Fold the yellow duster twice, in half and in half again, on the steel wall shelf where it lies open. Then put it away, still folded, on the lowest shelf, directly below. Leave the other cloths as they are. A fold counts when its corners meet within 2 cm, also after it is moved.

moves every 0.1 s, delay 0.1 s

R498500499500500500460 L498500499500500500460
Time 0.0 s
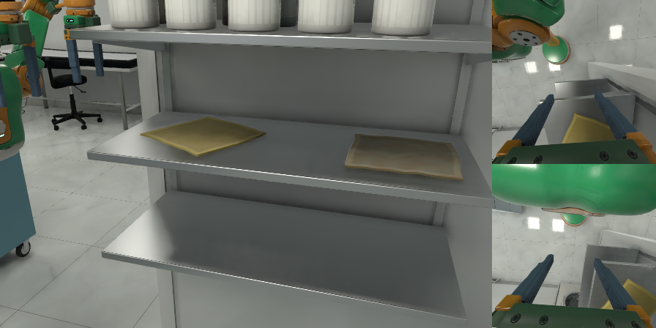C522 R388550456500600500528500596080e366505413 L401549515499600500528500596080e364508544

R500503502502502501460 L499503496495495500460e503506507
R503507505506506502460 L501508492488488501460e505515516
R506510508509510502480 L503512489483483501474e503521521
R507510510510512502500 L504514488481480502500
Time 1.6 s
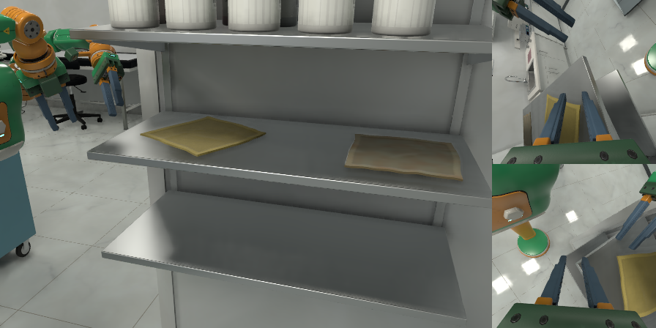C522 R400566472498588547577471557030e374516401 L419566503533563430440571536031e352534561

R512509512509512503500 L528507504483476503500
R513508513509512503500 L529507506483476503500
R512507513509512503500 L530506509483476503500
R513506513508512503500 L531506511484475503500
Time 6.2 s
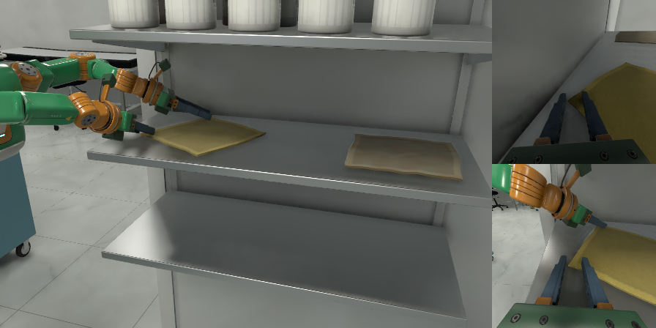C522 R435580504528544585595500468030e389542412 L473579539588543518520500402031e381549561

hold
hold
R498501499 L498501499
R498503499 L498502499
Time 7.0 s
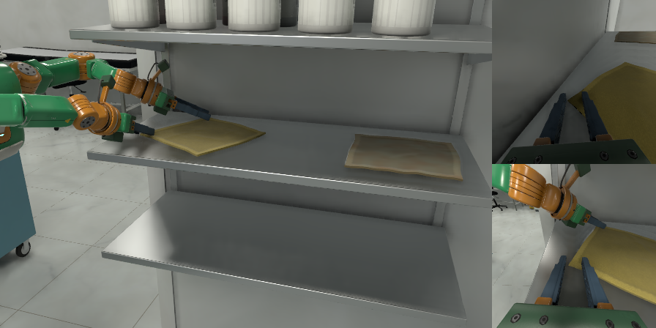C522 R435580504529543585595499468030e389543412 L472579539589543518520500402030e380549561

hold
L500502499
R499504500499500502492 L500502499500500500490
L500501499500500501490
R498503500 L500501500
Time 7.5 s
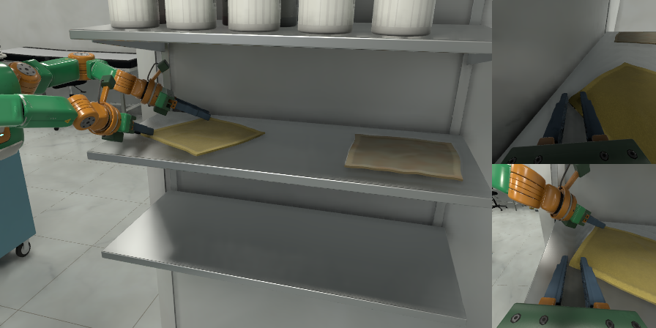C522 R435580504529543585595499468023e389543412 L472579539589543518520500402021e381549561

hold
R498504500499500501490 L499502500500500500490
R498504500499500501490 L499501500500500500490
R497503500 L499501501501500500504
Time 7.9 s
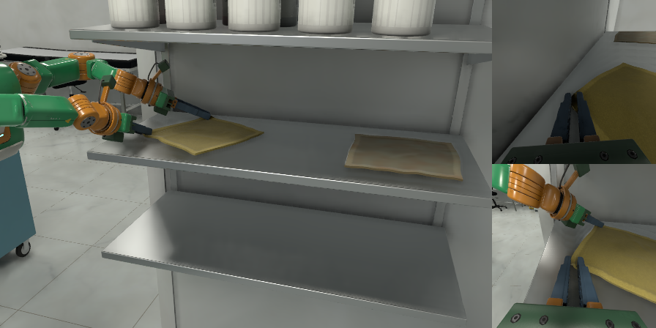C522 R436580504529543585595499468013e389543413 L472579539589543518520500402011e381549561

hold
R498503500499499501494 L499501500500499501493
R498504500499499501494
R497503500499500501503
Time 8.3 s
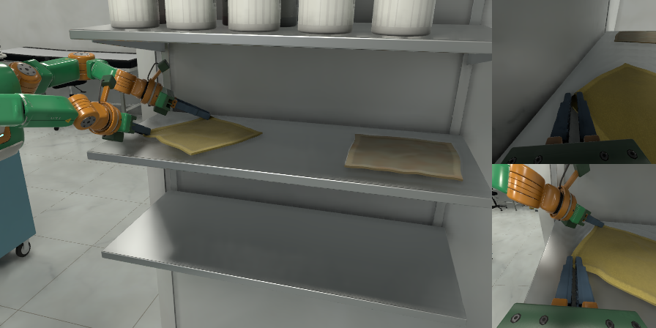C522 R436580504529543585595500468005e389543413 L472579539589543518520500402011e381549561

L500502501500500500500
R498504499499500501495 L500501501500500500495
L500501501
R498503500
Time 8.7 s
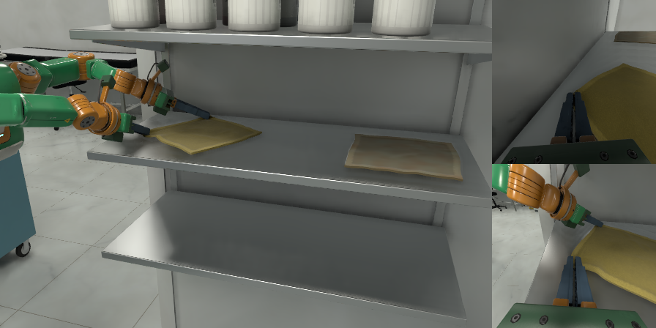C522 R435580504529543585595500468003e389542413 L472579538589543518520500402004e380549561

hold
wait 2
L500502501
hold
hold
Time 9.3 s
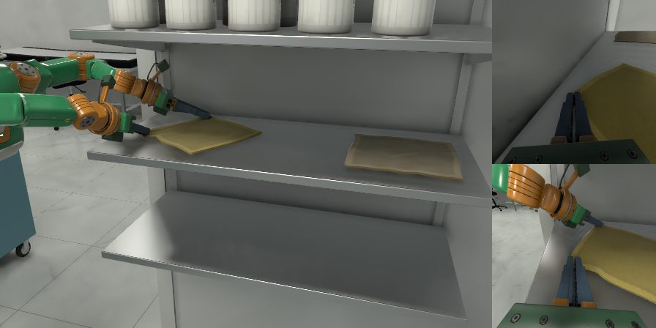C522 R435580504529543585595500468003e389542413 L472579539588543518520500402004e381549561

R499496498501500501500 L501494500501499499500
R501487496502500501500 L503485498502499498500
R508480490502502500500 L509479491502499496500
R513478483503504499500 L514477484502500494500
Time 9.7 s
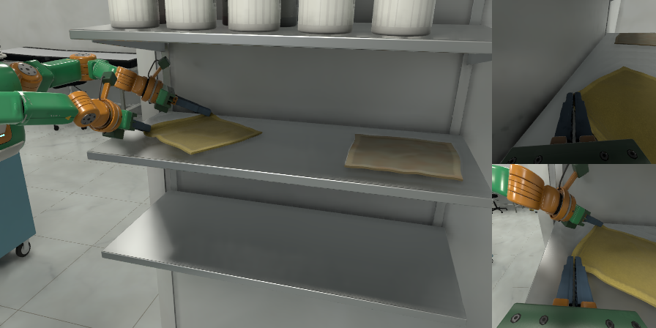C522 R437577504529542586594501467003e389542412 L473576538589542519521501402004e381549560

R516479478503506498500 L518478479502500493500
R518480477503507498500 L520480477501500493500
R520482477502507498500 L521481477501501494500
R522485477502508498500 L521484478501502494500
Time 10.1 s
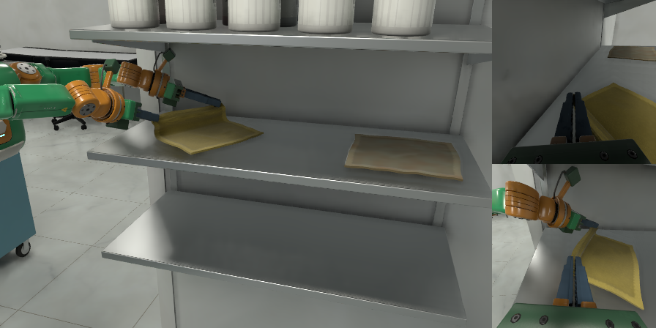C522 R445568495538538584591500459003e388539407 L482567530592534520521501402004e391556555

R522493477501509498500 L522492477
R522501476500509499500 L522501477
R521508476499508500500 L520508478499500501500
R518511479498508501500 L517511480499500502500
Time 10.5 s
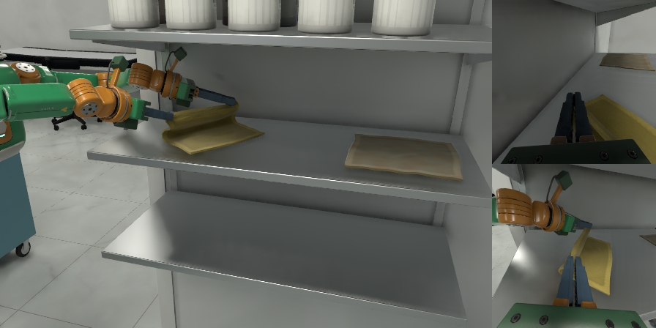C522 R455566486548537580586499449003e387539405 L492565520593531519520501402004e401560546

R510508487 L510508488
R502503495
hold
hold
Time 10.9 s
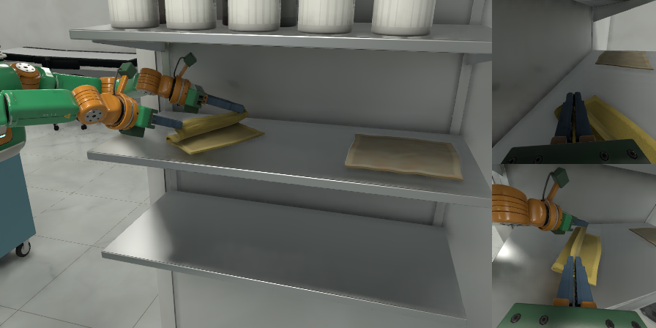C522 R460569481552538576583499444003e387541405 L496568516593532519520501402004e405562540

hold
hold
R505500494500502500500 L507499494499500501500
R511499491499504499500 L513499490499501502500
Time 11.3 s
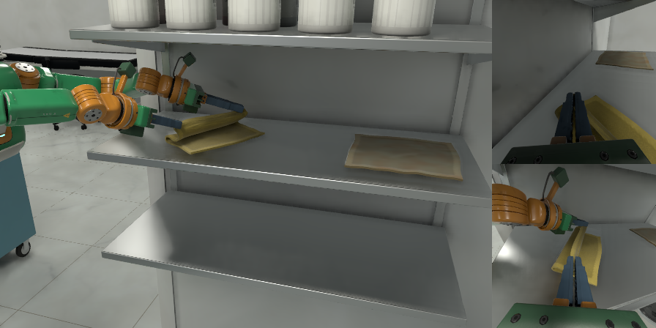C522 R460569481552539576583499444003e387541405 L496568516593533519520501402004e405562540

R514500490499505499500 L516500487499501503500
R513502489499506500500 L516503488499501503500
R509509492499505501500 L511510491499501504500
R504515495498503502500 L505516495499501504500
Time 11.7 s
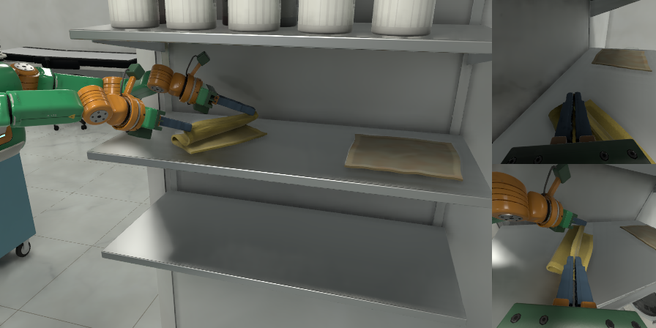C522 R466570478557540572579498439003e388542407 L504569512591538517519500402004e410561533

R501517497498502502500 L501518498499501504500
R499514498498502502500 L500515498499501504500
R498508498 L499509499
hold
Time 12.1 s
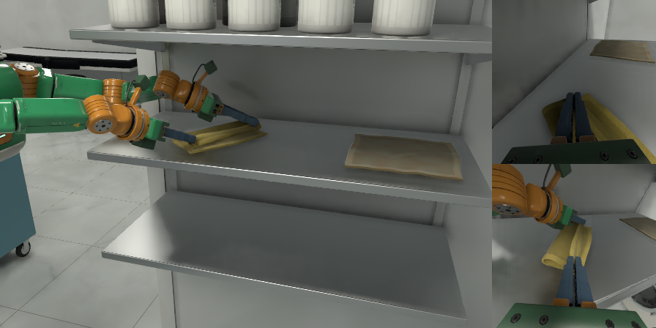C522 R467577477558543569577498437003e389544409 L505576511589543516518499402004e411562531

R497500498
hold
hold
hold
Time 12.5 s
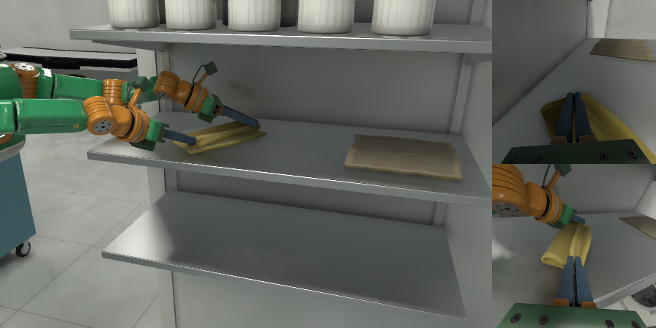C522 R467577477558543569577498437003e389544409 L505576511589543515517499402004e411562530

R495493501 L498497499
R492488503 L497494499
R490491505500499500500 L496494499
R489499504 L496497498
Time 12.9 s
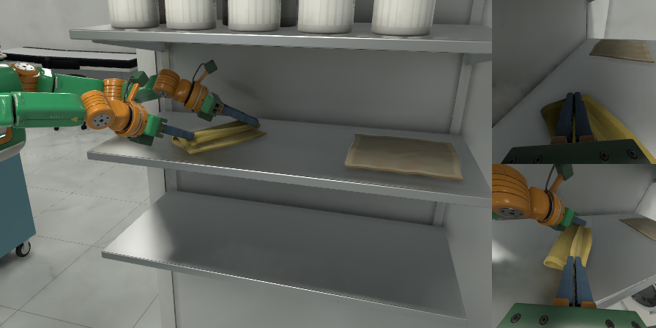C522 R466574478558543569577498437003e388542409 L505575510589543515517499402004e411562530

R493506501500500500500 L497502498
R498509497499501500500 L498505498
R499507497 L499504499
R498503498
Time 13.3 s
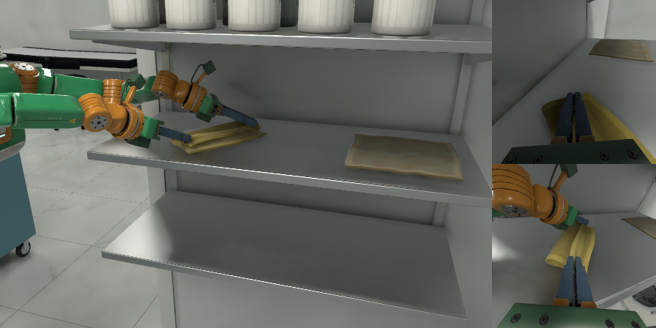C522 R465577478558544569577498437003e388541408 L504576510589543515517499402004e411562531

hold
hold
R495489502502500500500 L496490501501500495500
R491480506504499499500 L494480503502501491500
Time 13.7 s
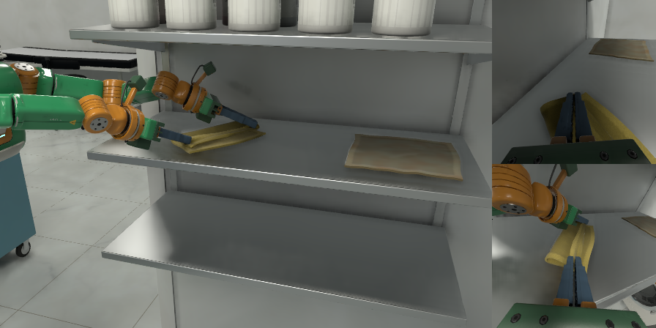C522 R465577478558544569577498437003e388542408 L504576510589543515517499402004e411562531

R486476511506497498500 L489475509502501490500
R483478515507496496500 L485475514502500490500
R481481518506495495500 L482479518502500491500
R480486519506495495500 L482483520502500493500
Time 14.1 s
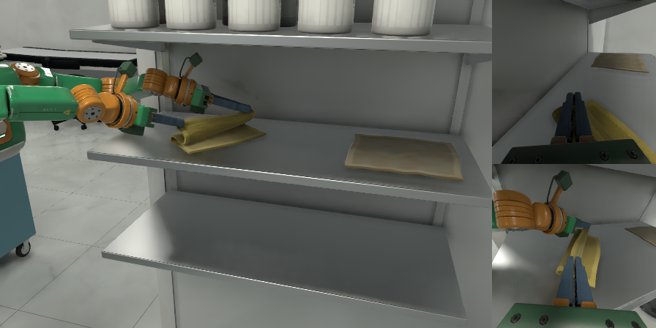C522 R460567484556535575580500440003e387539406 L499566514594530516516500401004e407562537

R479494521505496497500 L481491522501499496500
R479501522503497498500 L481499523
R479508521502498499500 L481507523500499500500
R481511519 L483511520500499501500
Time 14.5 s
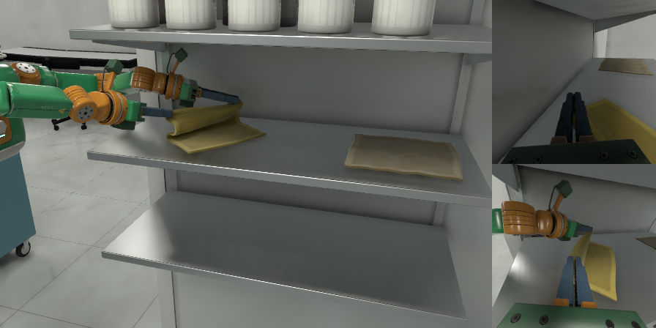C522 R452566493553528580583500444003e387537407 L492564523595525516517500401004e400561547

R490506508501501499500 L491505510
R499497496502502499500 L500496498500500499500
R507491485502503499500 L509489486501501498500
R513489479 L514487478501501498500
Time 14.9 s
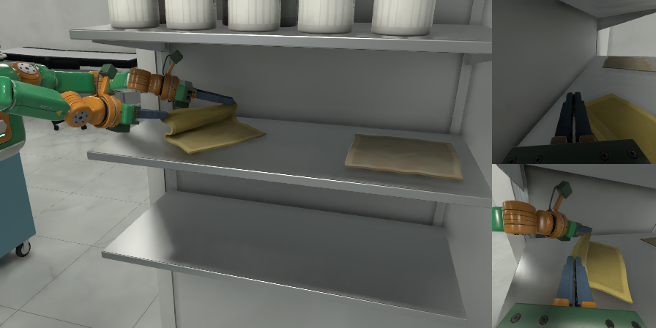C522 R449567496555526580582501443003e387534410 L489565527595525517517500402004e396559551

R515493477498502501500 L516492476
R516500477496502503500 L517501476500500501500
R515505478494502505500 L516508478499500504500
R514510479493503506500 L515512479498501505500
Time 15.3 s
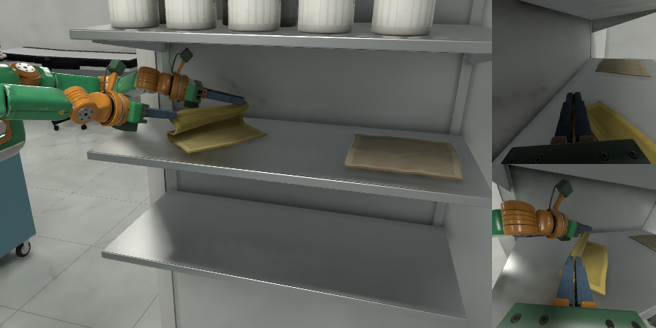C522 R457565487556530577581500441003e386537406 L497564517595526517517501402004e404562542

R511516482493503505500 L513517482498501507500
R509520486493503503500 L510522485499500509500
R505521490495503502500 L506523490499499508500
R501519494497502502500 L502520495499500505500
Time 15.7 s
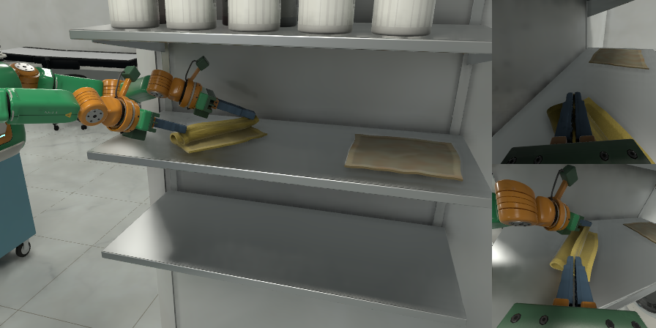C522 R463573480557541571578499438003e387540407 L503572510591537516517500402004e410563533

R498512498 L499511498499500502500
L498504500
hold
hold
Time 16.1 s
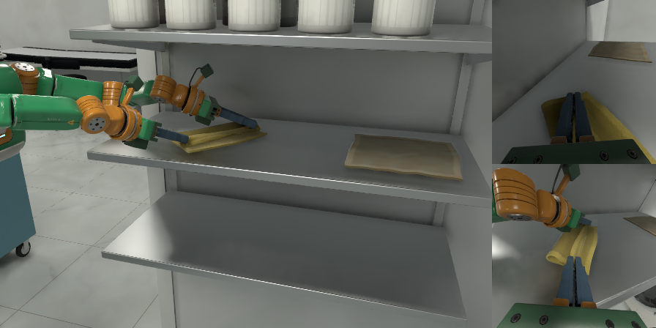C522 R463577479557543570578499437003e388541407 L504576509590540516518499402004e410564531

R498500498500500500517 L499500499500500500516
hold
hold
hold
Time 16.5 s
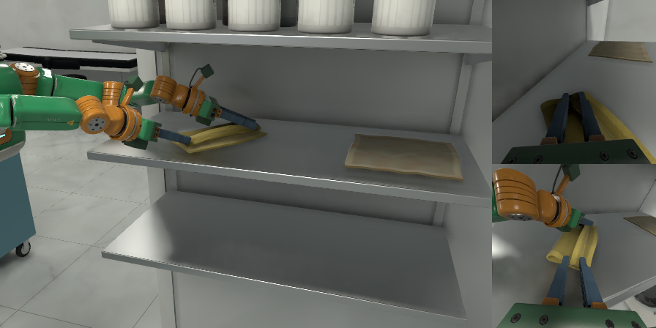C522 R463577479557543570578499437020e388541407 L504576509590540516518499402020e410564530

R498499500500500500506 L497498500500500500506
hold
R498498500 L498498499
R498490500e500495503 L503491498500499496500
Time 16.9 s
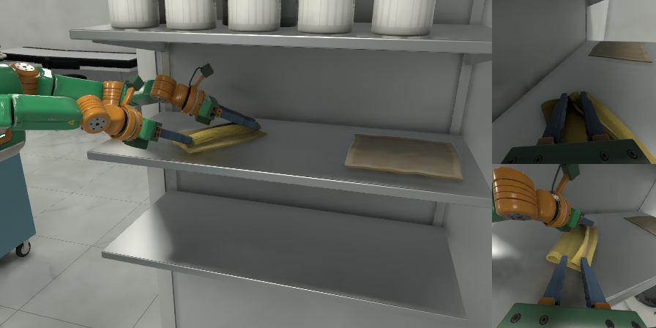C522 R463577479557543570578499437026e388541407 L504576509590540516518499402026e410564531

R499482499501500499500e500492503 L506482497499500492500
R500480495502500498500 L500479495498504488500
R501482490 L491480493498509486512
R501485485 L483485491498513485500
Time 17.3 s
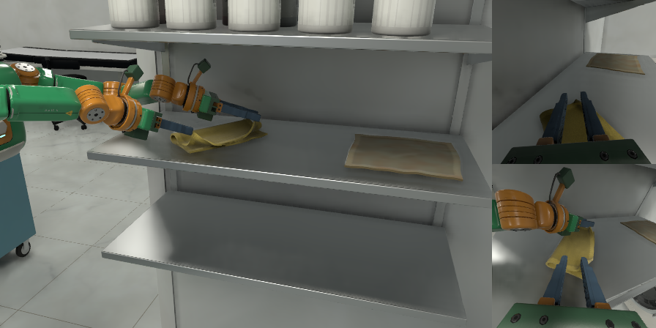C522 R464570478557541571578500437026e387538407 L505570508595529512514496401026e410564531

R500490482 L478489489498516486500
R500493478501501500500 L474492487499519488500
R500494476 L472495486500520489500
R500495475500501500500 L472497484501521491500
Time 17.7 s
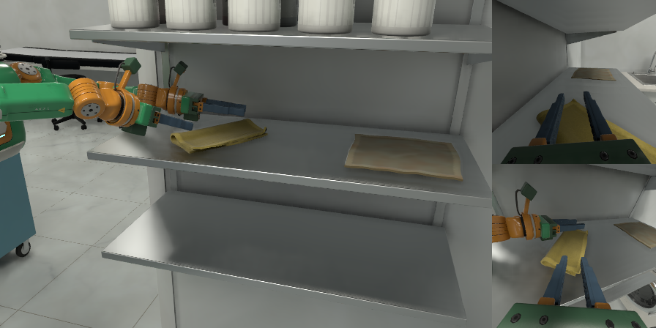C522 R465566471558541571578500437026e386539403 L497566504599512492493493401038e401566544

R501496474 L471498483502521492500
R501496472500501500500 L471500483504522495500
R500496471500502500500 L471502482505522497500
R499496470 L471503482506522499500
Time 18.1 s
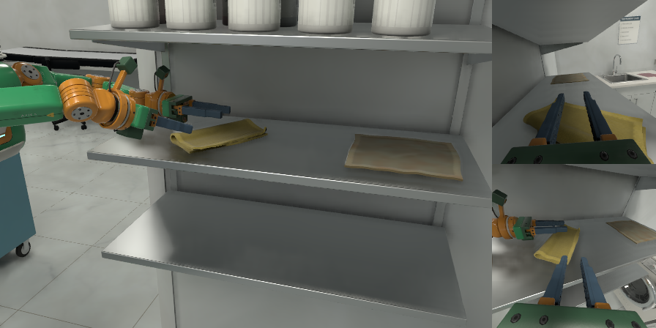C522 R466564459559541570577500436026e384540398 L484565497591503459459500409038e391563554

R499496470499502499500 L472505482507522501500
R500496470 L473506482508522503500
R500496471e496508494 L474505482508521503500
R499497471499502499500 L475505483508520503500
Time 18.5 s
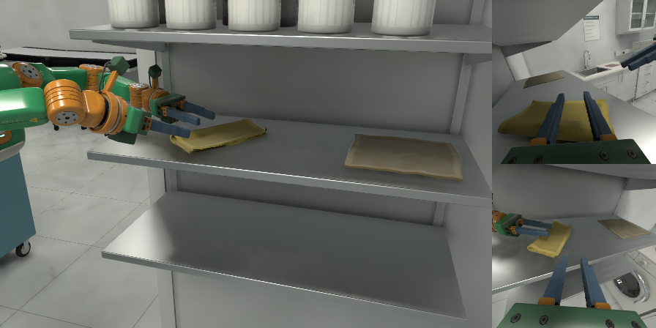C522 R467563447560541568575499434026e381541393 L473567489574510434433507426038e387557557

R499497471 L476507483509520504500
R499496473 L477508485509518505500
R499497478500501499500 L481506487508515504500
R498499487 L488503492504509503500
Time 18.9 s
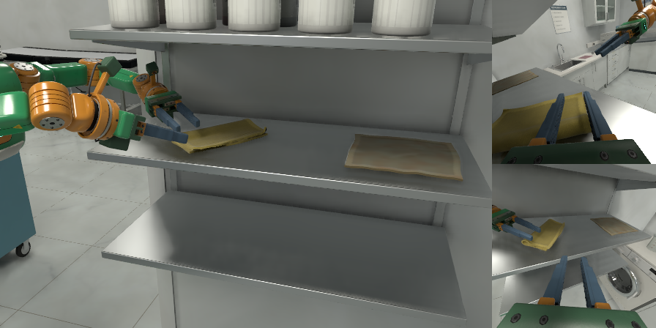C522 R468561435562541567574498433026e380543390 L464570482553523419416510447038e388553557

L495501497501504501500
hold
hold
hold
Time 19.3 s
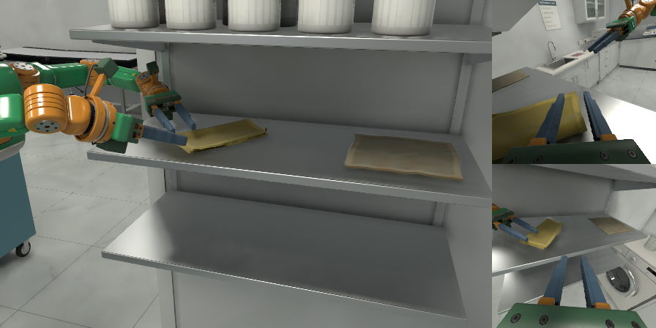C522 R468562433563541566574497432026e379544389 L463571481548525416412510453038e389553557

hold
hold
R497499500
hold
hold
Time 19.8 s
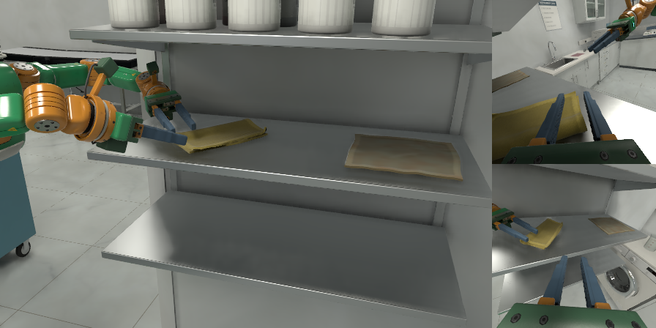C522 R468561433563541566574497432026e379543389 L463571481548525416412510453038e389553557

hold
L501507496504500502500
L503514493507500503500
L504515492508500504500
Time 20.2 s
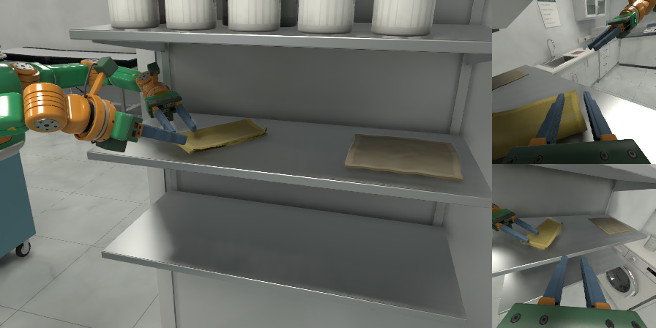C522 R467561433563541566574497432026e379543389 L463573480547529417412510453038e390553556

L502513494508500504500
L500509497508500504500
L499506499507500503500
L498502500505500502500
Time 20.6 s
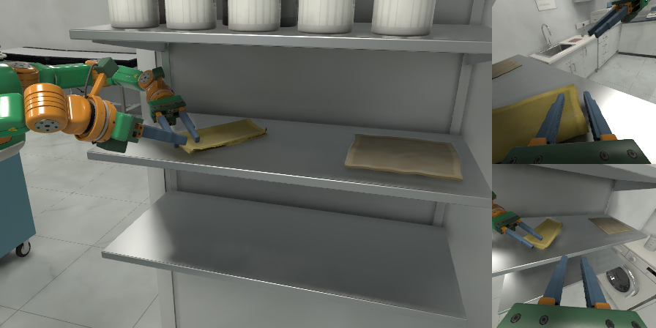C522 R468561433563541566574497432026e379543389 L465578479545541421412509454038e394552554

L498500499
hold
hold
hold
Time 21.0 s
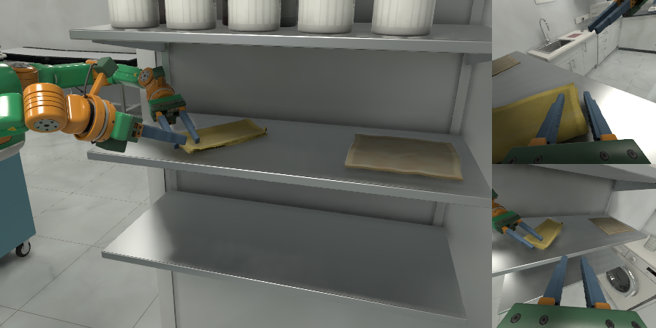C522 R467561433563541566574497432026e379543389 L465579479545544422411510455038e395552553

L498502500
L498503500
hold
L499500499
hold
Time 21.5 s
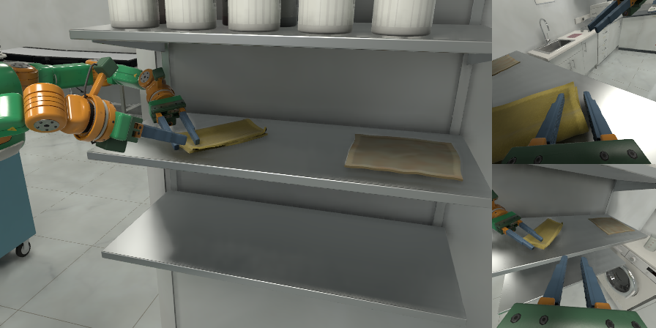C522 R467561433563541566574497432026e379543389 L465579479545544422411510455038e395552553

L499501499
hold
L498501500500500500491
hold
L499501499
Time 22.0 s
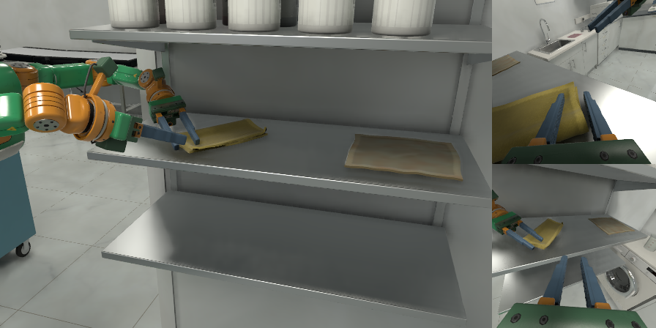C522 R467561433563541566574497432026e379543389 L465579479545544422411510455038e395552553

L499502499500500501497
L498501499500500501490
hold
L498502499501500500509
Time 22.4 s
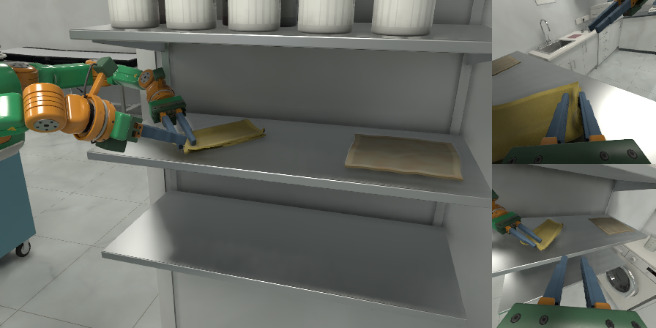C522 R467561433563541566574497432026e379543389 L465579479545544422412510454019e395552553

L499502499
hold
hold
L499501499500500501490
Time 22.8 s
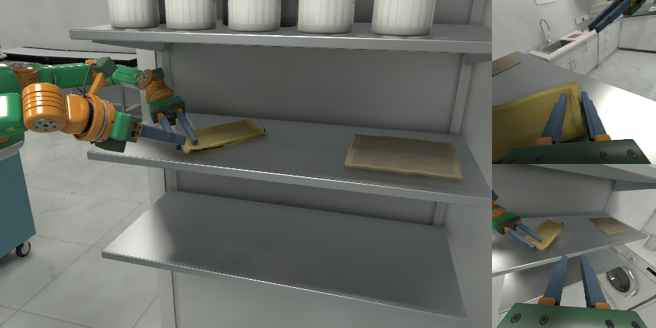C522 R467561433563541566574497432026e379543389 L465579479545544422412510454028e395552553

hold
L499502499500500501497
hold
L498502499501500500491
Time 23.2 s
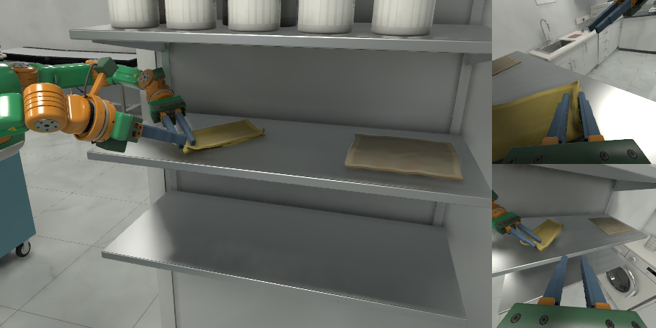C522 R467561433563541566574497432026e379543389 L465579479545544422412510454018e395552553

hold
hold
L498502499
hold
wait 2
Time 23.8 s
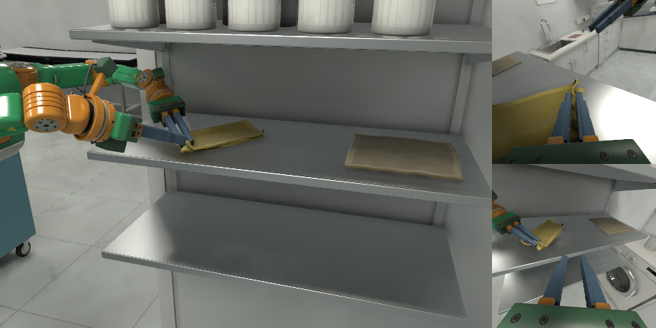C522 R467561433563541566574497432026e379543389 L465579479546544423412510454009e394552553

hold
L498501499
hold
L499502499
hold
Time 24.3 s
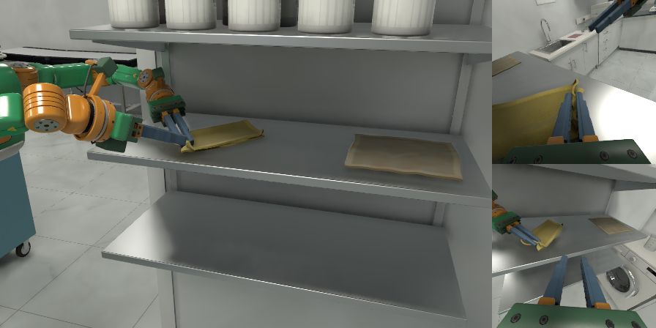C522 R467561433563541566574497432026e379543389 L465579479546544423412510454009e394552553

hold
hold
hold
hold
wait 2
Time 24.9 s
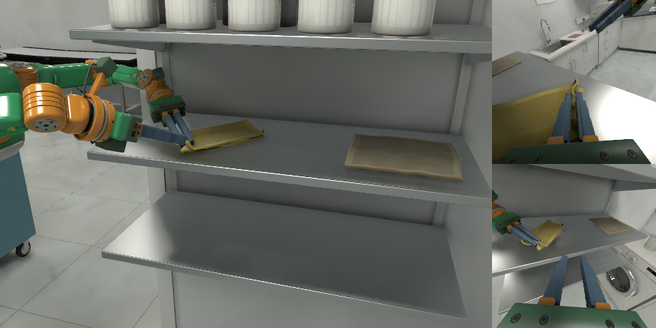C522 R467561433563541566574497432026e379543389 L465579479545544422412510454009e395552553

hold
hold
hold
hold
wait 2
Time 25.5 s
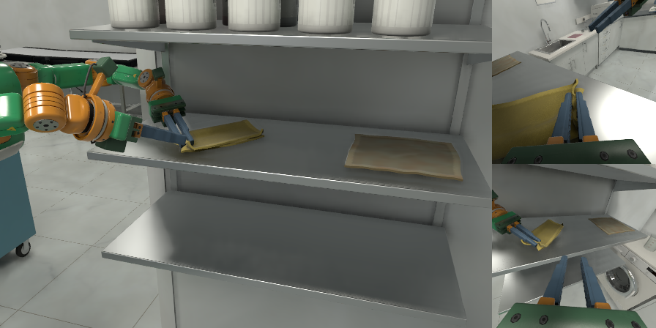C522 R467561433563541566574497432026e379543389 L465579479545544422412510454009e395552553

hold
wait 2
L498501499
hold
L499502499
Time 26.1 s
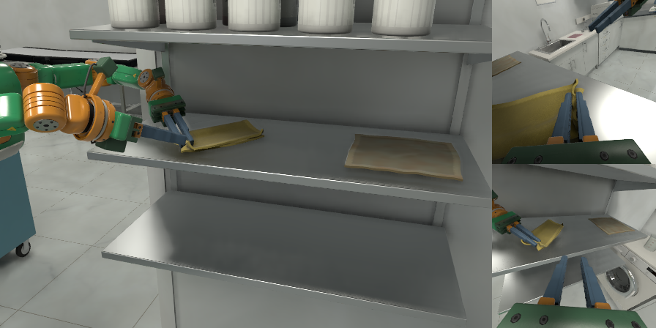C522 R467561433563541566574497432026e379543389 L465579479545544423412510454009e395552553

hold
hold
hold
hold
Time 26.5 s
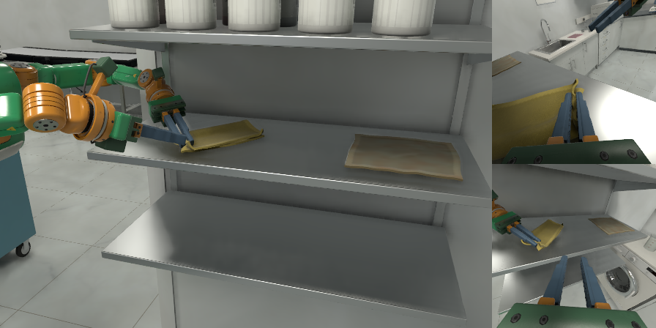C522 R467561433563541566574497432026e379543389 L465579479545544422412510454009e395552553

hold
hold
hold
hold
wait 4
